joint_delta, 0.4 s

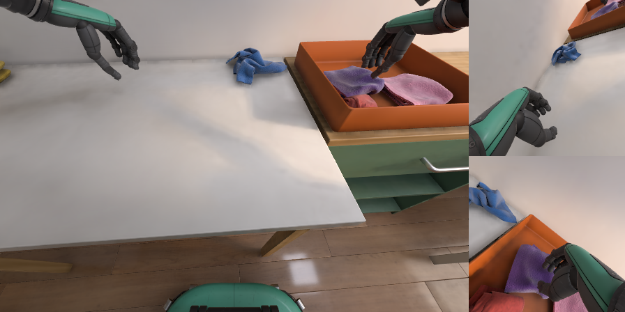R joints 90 63 -46 94 65 -74 21, 672 -347 879, 11 1 -99, 99 5 11, 26, tips 15 27 124, 21 68 125, 4 68 125, -12 68 122, -28 70 109. L joints -32 117 62 96 108 -52 -2, 639 254 893, 6 -5 -100, -85 52 -8, 32, tips 15 -23 125, 21 -70 125, 4 -71 125, -12 -71 122, -28 -72 109. Torso joints 80. Base. Head 0 32. Camera 246 0 1084, 59 0 -81, 0 -100 0

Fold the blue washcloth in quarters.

R515491505490507484486503t500497500i501502500m500501500r500502500l500503500 Lt500500500i500499500m500500500r500500500l500500500 B500500500
